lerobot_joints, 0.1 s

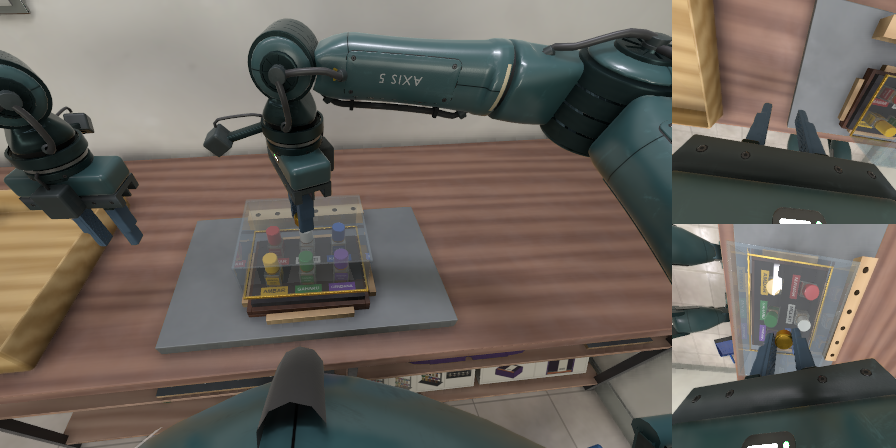R joints 98 14 -88 93 -81 93 150, 426 9 176, -1 1 -100, 95 33 0, 23. L joints 94 61 -86 110 -86 96 -134, 430 277 160, 1 0 -100, -6 -100 0, 34. Torso joints 346. Base. Camera 110 -9 476, 70 -7 -71, -10 -99 0
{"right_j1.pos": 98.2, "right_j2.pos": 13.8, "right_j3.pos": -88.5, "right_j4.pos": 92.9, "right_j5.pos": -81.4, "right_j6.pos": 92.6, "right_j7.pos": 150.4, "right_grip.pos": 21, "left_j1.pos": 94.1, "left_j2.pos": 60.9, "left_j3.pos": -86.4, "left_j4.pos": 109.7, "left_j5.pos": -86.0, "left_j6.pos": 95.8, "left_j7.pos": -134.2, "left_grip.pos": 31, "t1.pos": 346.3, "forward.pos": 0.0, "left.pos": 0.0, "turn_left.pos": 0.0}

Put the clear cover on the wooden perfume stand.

{"right_j1.pos": 97.5, "right_j2.pos": 13.9, "right_j3.pos": -89.0, "right_j4.pos": 93.3, "right_j5.pos": -82.0, "right_j6.pos": 92.0, "right_j7.pos": 150.7, "right_grip.pos": 0, "left_j1.pos": 94.1, "left_j2.pos": 60.9, "left_j3.pos": -86.4, "left_j4.pos": 109.8, "left_j5.pos": -86.0, "left_j6.pos": 95.8, "left_j7.pos": -134.1, "left_grip.pos": 31, "t1.pos": 346.4, "forward.pos": 0.0, "left.pos": 0.0, "turn_left.pos": 0.0}
